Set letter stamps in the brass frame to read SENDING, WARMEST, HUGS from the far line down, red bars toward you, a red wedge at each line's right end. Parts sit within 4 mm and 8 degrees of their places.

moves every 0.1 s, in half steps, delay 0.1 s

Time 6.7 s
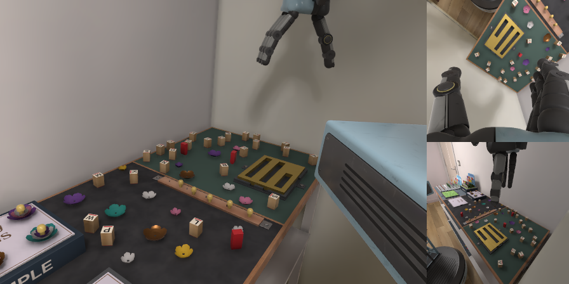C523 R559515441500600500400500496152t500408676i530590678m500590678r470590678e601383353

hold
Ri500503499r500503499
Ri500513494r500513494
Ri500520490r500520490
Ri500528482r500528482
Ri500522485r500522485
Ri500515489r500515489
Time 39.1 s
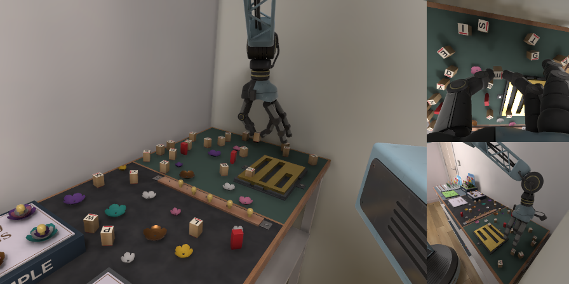C523 R545577469510600501587492451014t500481675i530598675m500518677r470597675e521457366

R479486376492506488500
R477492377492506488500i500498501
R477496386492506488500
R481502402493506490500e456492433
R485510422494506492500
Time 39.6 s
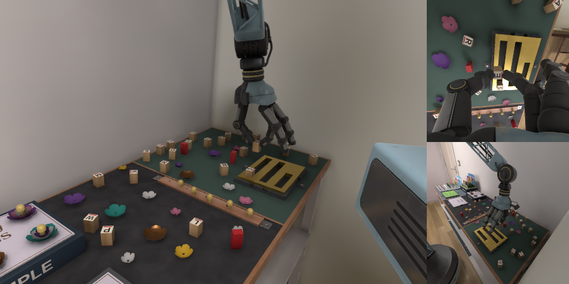C523 R539574437518598496583483447014t500481675i530596676m500518677r470595676e506445343

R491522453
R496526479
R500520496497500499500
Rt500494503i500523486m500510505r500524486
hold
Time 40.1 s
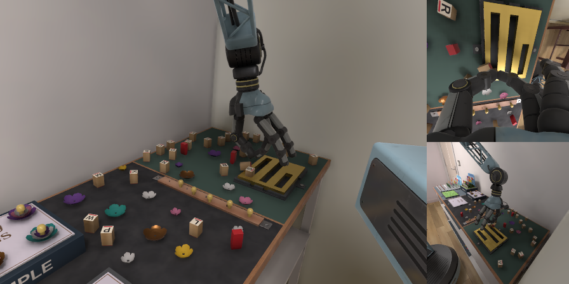C523 R537579426521597492581478446000t500488673i530595676m500506673r470595676e501447337

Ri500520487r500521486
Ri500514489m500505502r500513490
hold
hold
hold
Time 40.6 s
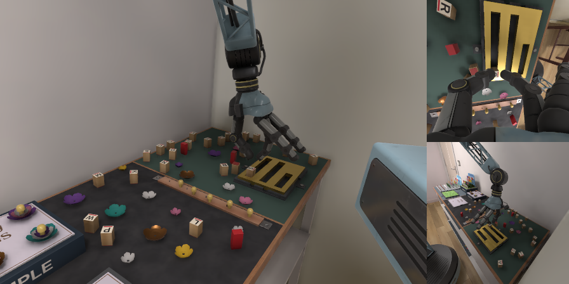C523 R536579426521597492581478446010t500482675i530623659m500515678r470624658e501447337

hold
hold
R499498498504486498500t500496500m500504500
R497498499510470497500t500493500m500508500
R495496498512464496500t500491500m500510500
R496496500512464496500m500507500
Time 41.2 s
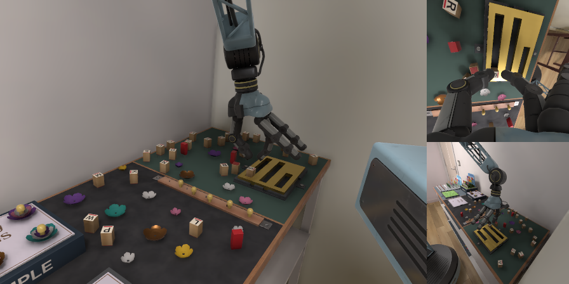C523 R536579426523597497586479454016t500480676i530625657m500518678r470625657e501445334

R496498500512464498500t500495500
R495498498513462500500
R496498497513460500500
R496498500513460500500
R496500500514456502500
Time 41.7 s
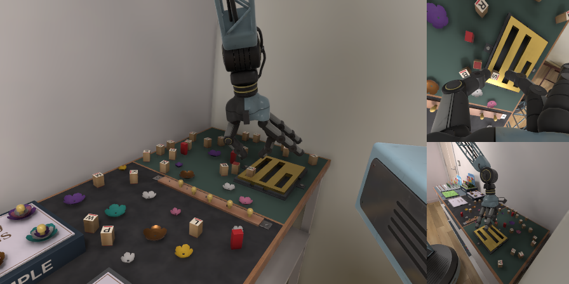C523 R535578426522596516597481485030t500472676i530625657m500525678r470625657e502436328

R496500500515454503500
R496500502513462504500
R496500502509472504500e561452531
R496500502507476505500
R498500501507476505500
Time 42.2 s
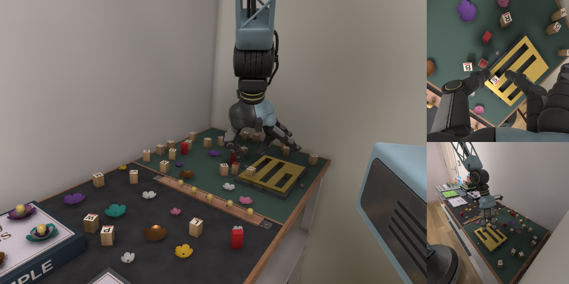C523 R533578427511593534597482518030t500472676i530625657m500525678r470625657e516422333

R501500502506476503500
R496500502506478503500
R496500500505480504500
R499500503505480506500
R499500503505480506500
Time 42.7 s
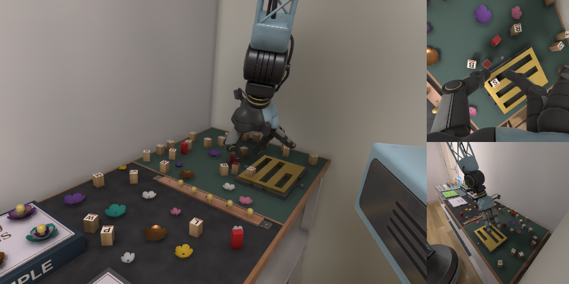C523 R532579427501591541591483537030t500472676i530625657m500525678r470625657e537413345

R498500501505480506500
R496500502505480506500e576494542
R497502504504478507500
R496504502504474507500e582504545
R497502504506472508500e583506543
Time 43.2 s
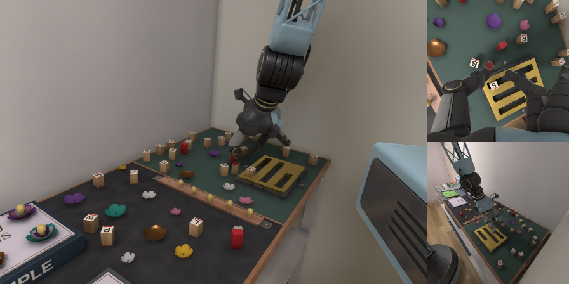C523 R531579428489589544583484554030t500472676i530625657m500525678r470625657e558410357

R497502504506472508500
R497502504505472509500e584514540
R498504505504468512500e593518540
R497502504505464513500e601522542
R497502504505464513500e604526541
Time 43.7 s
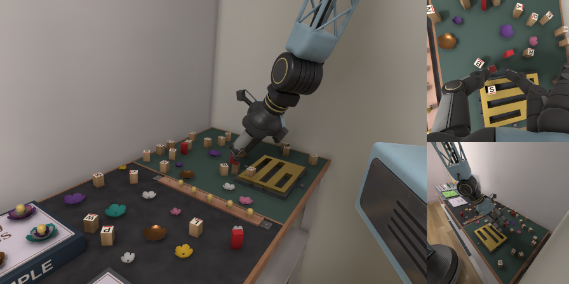C523 R529579429471585544567485573030t500472676i530625657m500525678r470625657e578413367

R498500505505464513500e610532538
R498502505502466512500e616540537
R500508504501472511500
R502518504500478509500
R501520502
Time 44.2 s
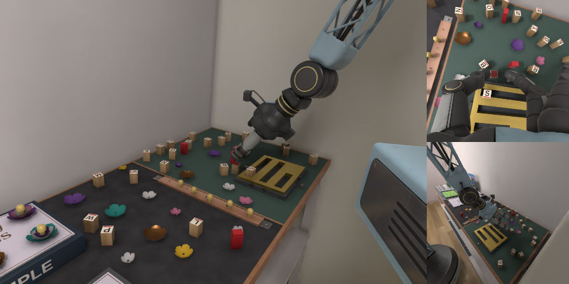C523 R528579430450580535543487590030t500472676i530625657m500525678r470625657e604421375

R501510502499496503500
hold
hold
hold
hold
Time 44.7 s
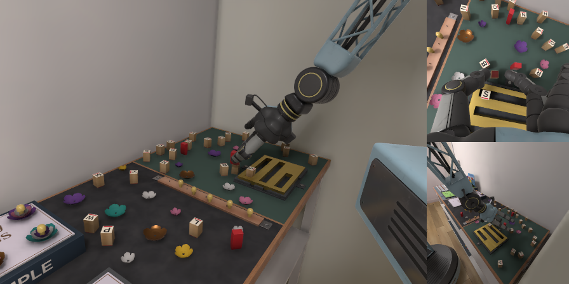C523 R528582431447578532538489592030t500472676i530625657m500525678r470625657e611426379

R501512497500504500500
R503524494500508500500
R502528495e462508509
R499524498e474512511
R500522500
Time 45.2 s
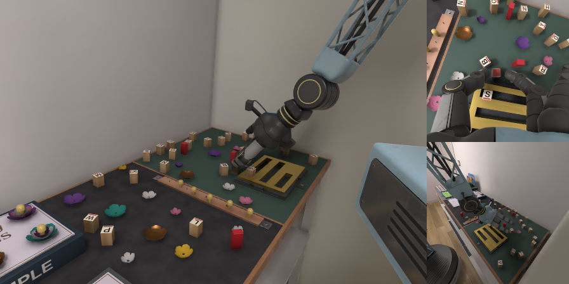C523 R528586430448578533541489591030t500472676i530625657m500525678r470625657e606427380

R503520501
R500514500
R499508498
hold
hold
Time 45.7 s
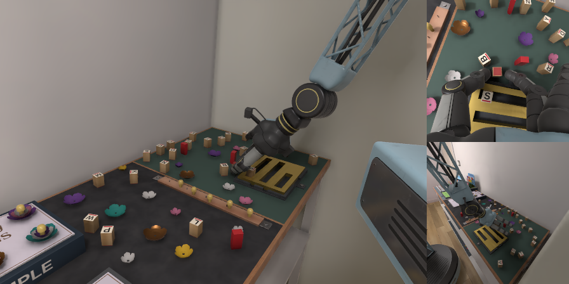C523 R528590430448578533541489591030t500472676i530625657m500525678r470625657e604430382

hold
Rt500501500m500498500
Rt500505500m500495500
Rt500508500
Rt500504500m500495500
Rt500504500m500495500
Rt500500501m500499500
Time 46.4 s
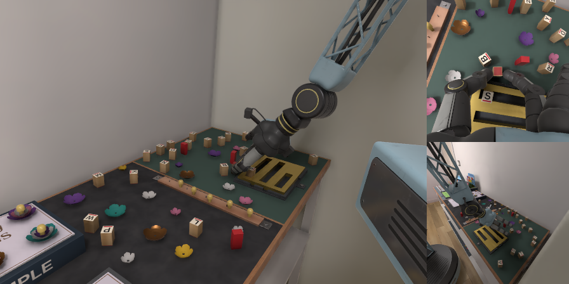C523 R528590430448578533541489591020t500478676i530625657m500521678r470625657e604430382

Rt500511497i500497503m500484494r500498502
Rt500521491i500493506m500470485r500495505
Rt500526488m500464480r500491508
Rt500522489i500492506m500468483r500491507
Rt500522490i500492506m500469484r500492506
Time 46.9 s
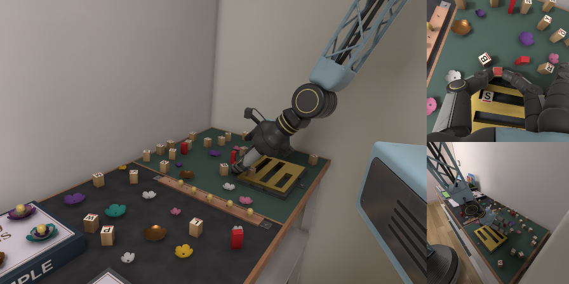C523 R528590430448578533541489591014t500480675i530619662m500517677r470620661e604430382

Rt500521491i500492506m500469485r500492506
Ri500492505r500492505
R500496500i500492505r500492505
R500484500i500492505m500470486
R503468501499502498500i500492505r500494504
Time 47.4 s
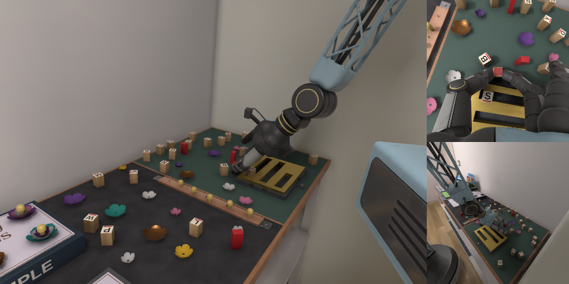C523 R528590430448578533541489591013t500480675i530608670m500517677r470607670e604430382

R513452503494506488500t500520491i500493504r500494503
R522446504488510472500i500496502
R529458503482512462500m500471486r500498501
R529476503479514459500i500498500r500497501
R532488506478516457500e409470464
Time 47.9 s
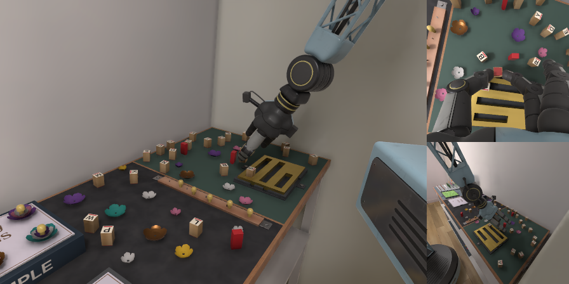C523 R532580430464588530545489589014t500480675i530599675m500517677r470600674e596416372

R538490508476516454500i500497501e410488474
R540490508474518450500i500497501r500497501e414504486
R540494508472518449500e420524501
R541498510469518449500
R543500509467518449500
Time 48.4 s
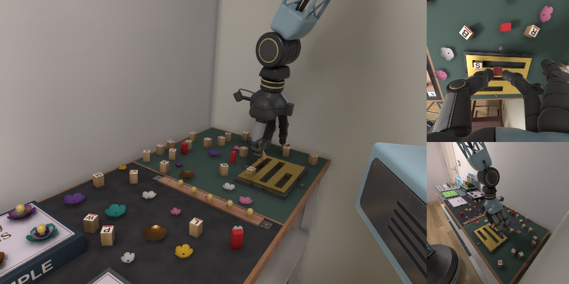C523 R542577431500599512553489584014t500480675i530596676m500517677r470596676e575414367

R543502509467518449500
R543508509466518452500e412588534
R540512508467518454500e410602535
R538516508466516457500e433614541
R540520508467516458500e458624549
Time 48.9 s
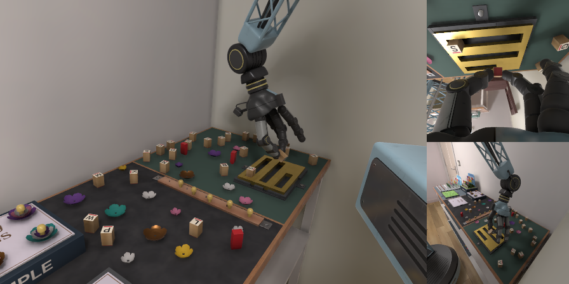C523 R555578432544587476563489577014t500480675i530595676m500517677r470595676e557434376

R538524508469514462500
R528528506476510472500
R519528502485506483500
R512516501494502492500
R504506500
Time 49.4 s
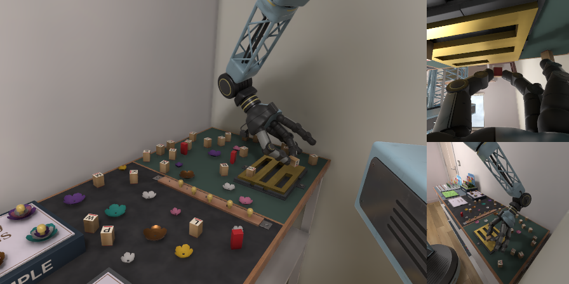C523 R563583433560564452569489572014t500480675i530595676m500517677r470595676e550461386

hold
hold
hold
hold
R500508500
R500514500
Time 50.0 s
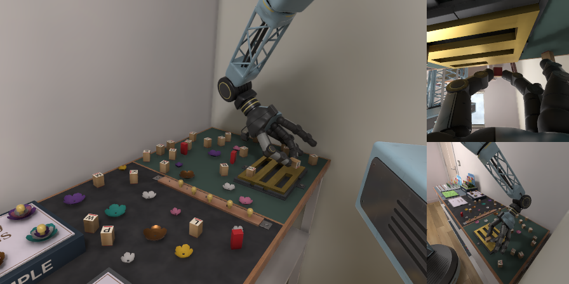C523 R564584433561563452569489572014t500480675i530595676m500517677r470595676e550462386

R500516500
R500512500
R500508500
R500506500
hold
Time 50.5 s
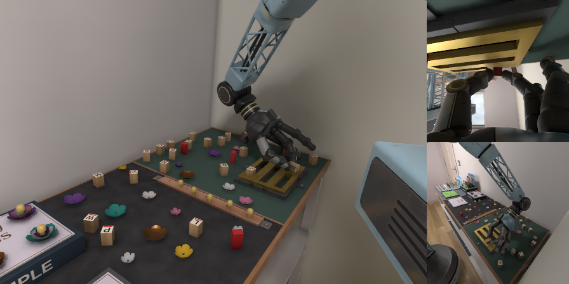C523 R564588433561563452569489572014t500480675i530595676m500517677r470595676e549465387

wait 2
Rt500510496m500485494
Rt500500501m500499500
Rt500499500m500501500
hold
Rt500500499m500500499
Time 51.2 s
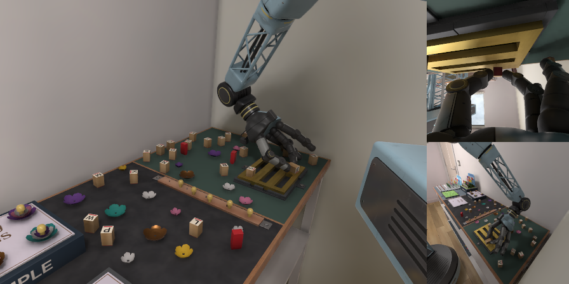C523 R564588433561563452569489572018t500478676i530595676m500519678r470595676e549466387

Rt500499499m500500499
Rt500495500i500502499m500504500r500502499
Rt500492500i500514493m500508500r500515492
Ri500520489m500508501r500520489
Rm500504501r500520488
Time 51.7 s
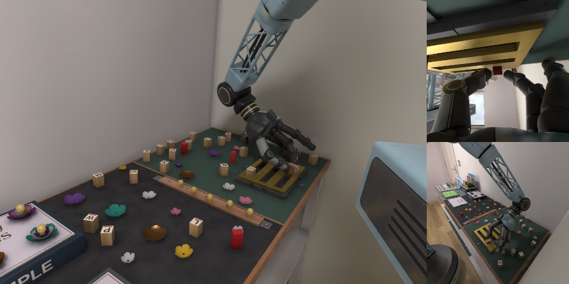C523 R564588433561563452569489572028t500473675i530602673m500524677r470602672e549466387

Rt500499500i500515489r500516489
Ri500512491r500510491
R500498500504500503500r500507494
R502496499509500509500i500505496
R504492495515500517500i500502498
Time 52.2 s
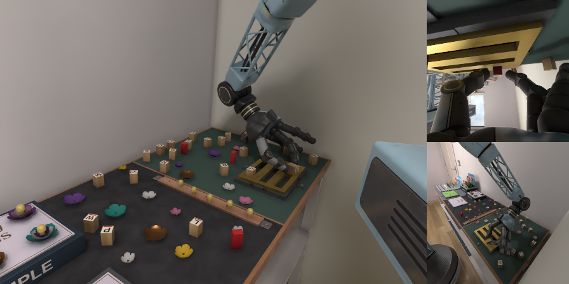C523 R564588434560564453569488572033t500471675i530624658m500527678r470623658e549465387

R508488494525498526500r500501499
R508486494531498534500i500503497
R507486492534498536500
R509490491537498537500e571388463
R509490491538498539500e579396461
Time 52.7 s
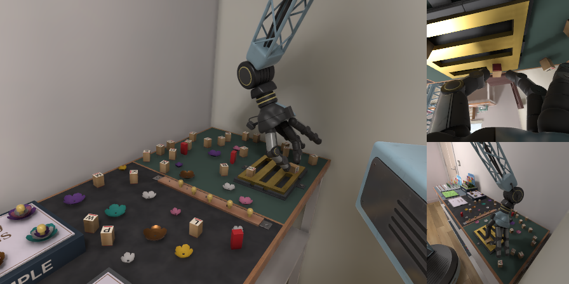C523 R565586432541587473570488570033t500471675i530622659m500527678r470625657e558440381

R511490490538498539500e574406460
R509490491538498539500
R509494491538498539500
R511496490537498537500
R511496490539498536500
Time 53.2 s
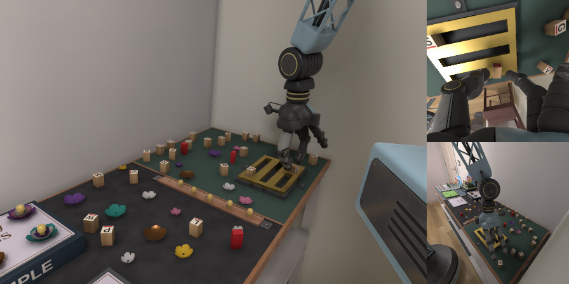C523 R567585430509599507573489568033t500471675i530622659m500527678r470625657e576417370

R510498493539498536500
R510500493536498535500
R512502492536498535500
R512504492538498534500
R509506491538498534500
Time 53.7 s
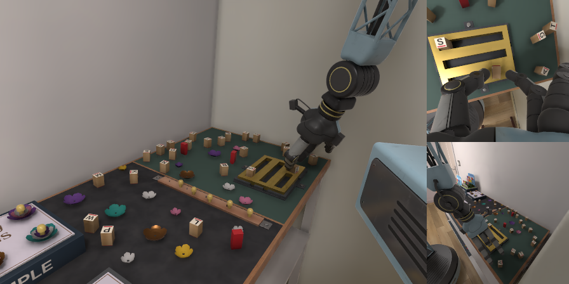C523 R568584429479589541575488565032t500471675i530622659m500527678r470625657e593411368

R508508494535498534500
R509508495535498534500
R509508495534498532500
R506508495528498524500
R504508495520500517500
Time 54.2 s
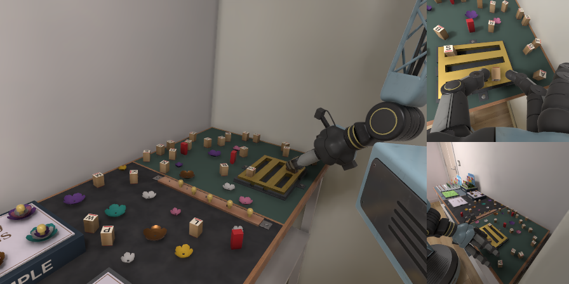C523 R570584427457563565577488563032t500471675i530622659m500527678r470625657e613424377

R502506499510500511500
hold
hold
hold
hold
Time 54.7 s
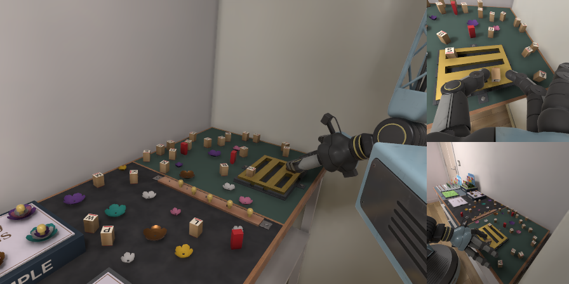C523 R570585427453556568577489562032t500471675i530622659m500527678r470625657e619432381

hold
R503508496504496503500
R503516496505494506500
R505518497504494507500
R503516496503494505500
R501512497
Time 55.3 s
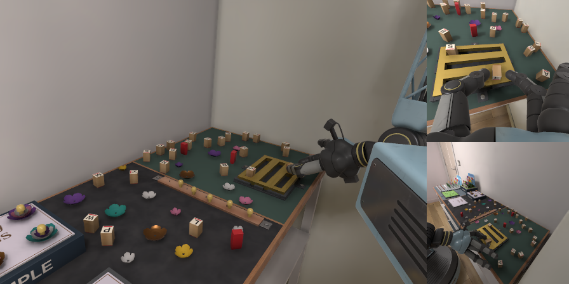C523 R571588427448552568575490565032t500471675i530622659m500527678r470625657e623437383

R500510500
hold
hold
hold
Rt500503500i500503498m500496500
Rt500506500m500493500
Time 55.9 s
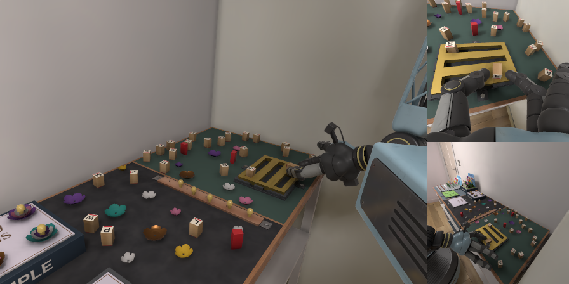C523 R571589427447551568575490566032t500471675i530622659m500527678r470625657e624439384

Rt500509500m500494500
Rt500504501m500495500
Rt500504500m500495500
Rt500501500m500499500
Rt500510496i500497503m500484494r500497503
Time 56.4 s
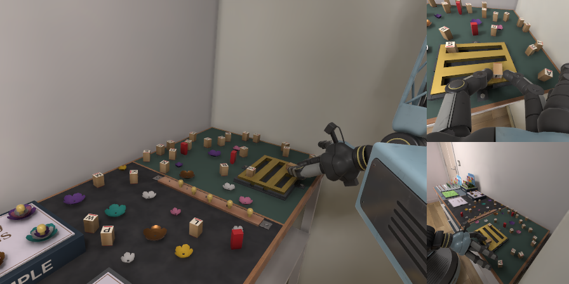C523 R571589427447551568575490566019t500478676i530624657m500520678r470625657e624439384

Rt500519492i500493506m500471486r500493506
Rt500524489i500493506m500466482r500493506
Rt500523490i500492506m500469484r500492506
Ri500492506m500471485r500492506
Ri500492506m500471486r500492506
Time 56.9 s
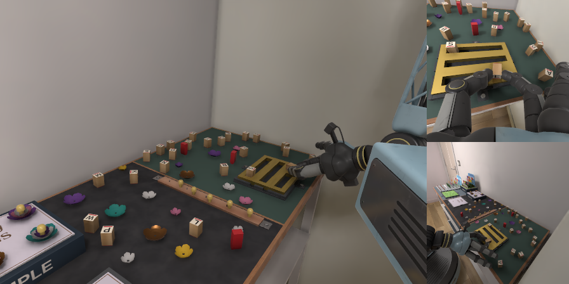C523 R570589426447551568575490566014t500479675i530618663m500516677r470618663e624439384

Rt500522491i500492505r500492505
R503490501i500492505m500472486r500492505
R503474501t500521491i500492505r500492505
R493462499493500495500i500492505r500492505e495446469
R478458498482498482500t500520492i500492505m500472487r500492505e488416450
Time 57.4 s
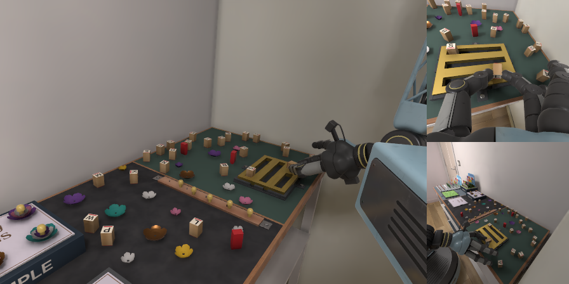C523 R571587427447551568575490566013t500480675i530606671m500516677r470606671e625437383

R471458497473496474500e468398438
R468468499468496469500e437402438
R465480507466494466500t500519492i500499500m500473487r500499500e415420449
R463488510466494466500i500501499e411440458
R463488512466494464500i500500499m500474488
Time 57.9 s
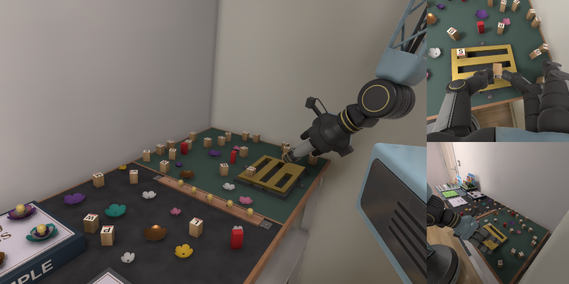C523 R564579426460576551571490570014t500480675i530598676m500516677r470598675e613415369

R464492514466494461500i500498500r500498501
R461492516466494461500
R458496515466494461500t500518492i500497501m500475488r500497501
R461498516467494458500
R458502515469492457500
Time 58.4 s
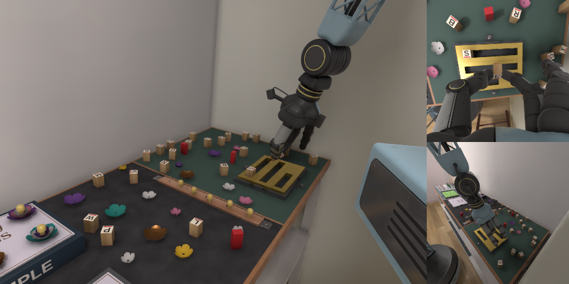C523 R555577429486597522563491577014t500480675i530596676m500516677r470596676e590409365

R456506516471492457500
R459508517470492455500
R457512518470492455500
R463518515475494461500
R476524510485496472500
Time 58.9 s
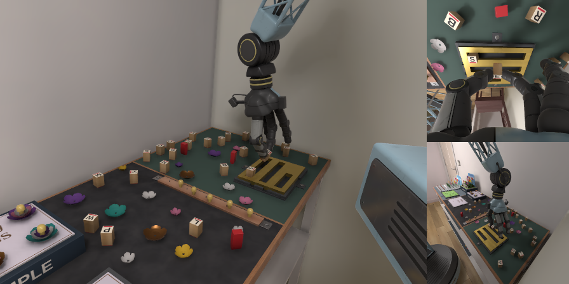C523 R544578432524597494555492583014t500480675i530595676m500517677r470595676e565423371

R489520506492496484500
hold
hold
R502500499502500499500
hold
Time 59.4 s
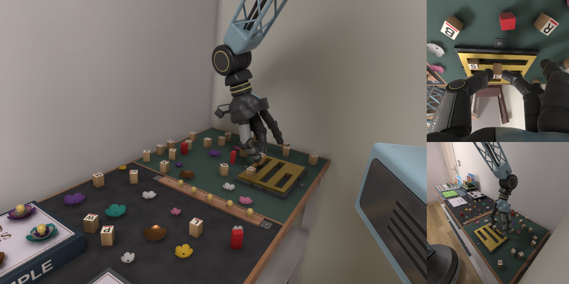C523 R541581434537592487551492585014t500480675i530595676m500517677r470595676e556433375

hold
R498504501502502499500
R497510499502504499500
R496516497502504499500
R498516496
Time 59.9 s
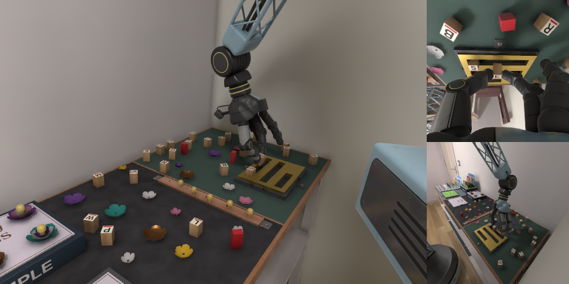C523 R541582434537592488553490584014t500480675i530595676m500517677r470595676e555433375

R501512497
R503508496499500498500
R502506499496500493500
R496506502494500488500t500519492m500473487
R493508504490500485500
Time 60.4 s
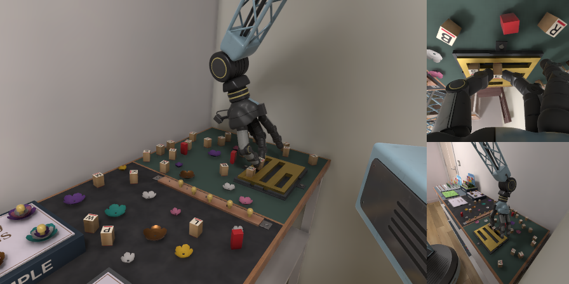C523 R541585433539591487553489584014t500480675i530595676m500517677r470595676e553436376

R495510503491500487500
R496510502493500490500
R496510502496500493500
R496508502498500496500
R500504500
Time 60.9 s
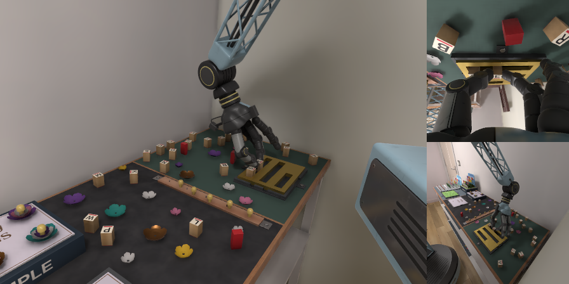C523 R540588434548585480552490585014t500480675i530595676m500517677r470595676e547445378

hold
hold
Rt500514495m500480492
Rt500504499m500494498
Rt500499500m500501500
hold
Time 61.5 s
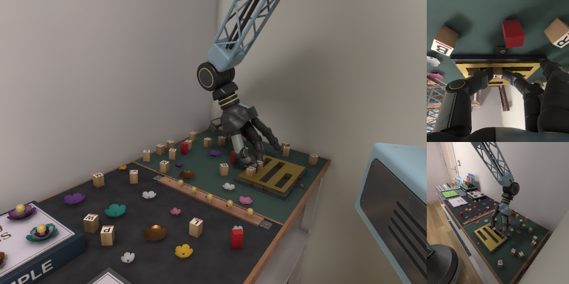C523 R540588434549585480552490585014t500479675i530595676m500517678r470595676e547446378

Rt500499500
R500500500t500499500m500500499
Rt500497500m500502500
hold
Rt500497499m500502500
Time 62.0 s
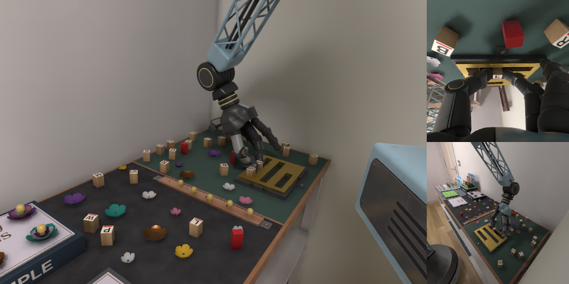C523 R540588434549585480552490585019t500477676i530595676m500520677r470595676e547446378

Rt500499500i500509496m500502500r500509496
R500496500i500515492m500502500r500516492
R500480500i500517491r500517490
R495464498i500516490r500516490
R473456496503498505500t500499500i500514490m500501500r500513490
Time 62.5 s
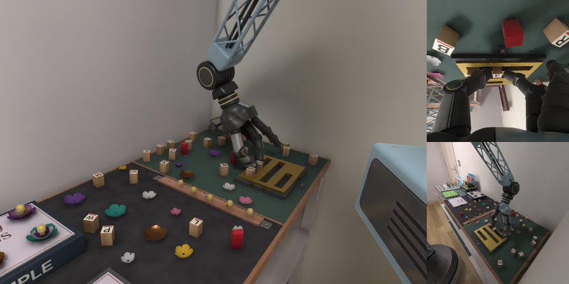C523 R540587434549585480552490585024t500475675i530607670m500522678r470608670e547445378

R446460492506496512500i500512491r500512491
R415472488509494518500
R392484484510492524500i500505496r500505496
R381494483511490526500
R381496483512490528500
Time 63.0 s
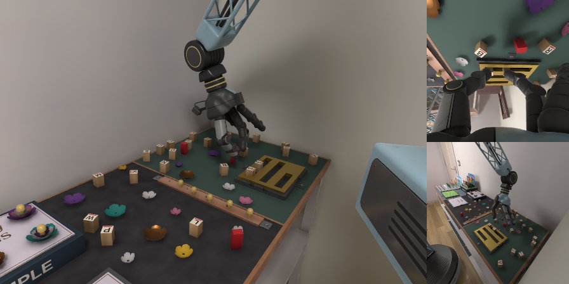C523 R522578432538591488550491586026t500474675i530624658m500523678r470624658e545436372

R381496483510490528500e490486485
R382496485510492528500e494488488
R387494486510492528500e492490488
R393494485509492527500e492492488
R410498488507494523500
